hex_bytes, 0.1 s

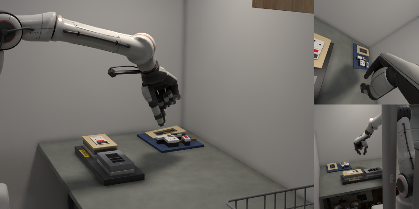R 19 468 1714, 25 97 -6, 18 2 98, 7, tips 22 45 175, 23 85 176, 9 62 104, -14 57 92, -30 56 83. Camera 1485, 0 24 97, 100 -1 0

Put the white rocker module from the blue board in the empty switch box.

7ED92285D7C87C5745ECD80580D800800800800800800800800800800800800800
